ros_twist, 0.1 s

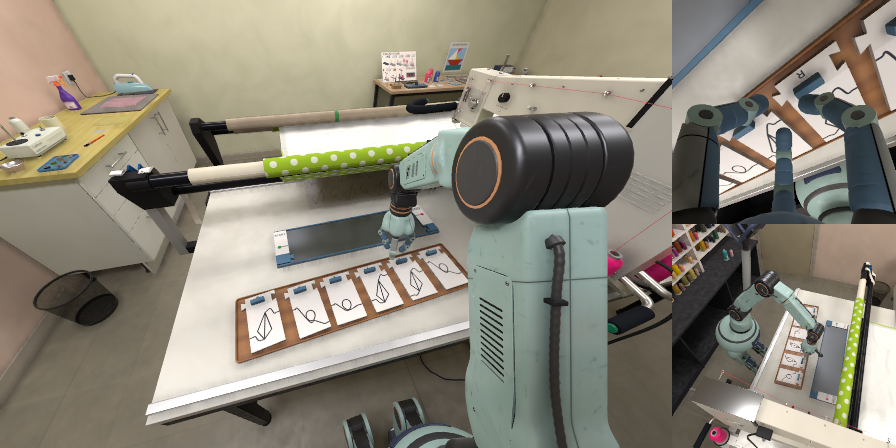R 454 -100 73, -11 -1 -99, -89 -44 11, 34, tips 0 -25 147, 21 12 147, -22 13 146. Base. Head -14 44. Camera 55 190 630, 70 -17 -70, -24 -97 0

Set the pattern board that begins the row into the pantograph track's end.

twist: {linear: {x: -0.088, y: -0.054, z: 0.002}, angular: {x: -0.17, y: 0.34, z: -0.92}}
gripper: {position: 0.035}
thumb: {thumb_x: 0.000, thumb_y: 0.000, thumb_z: 0.000}
index: {index_x: 0.000, index_y: 0.000, index_z: 0.000}
middle: {middle_x: 0.000, middle_y: 0.000, middle_z: 0.000}
cmd_vel: {linear: {x: 0.000, y: 0.000}, angular: {z: 0.00}}
head: {pan: 0.00, tilt: 0.00}
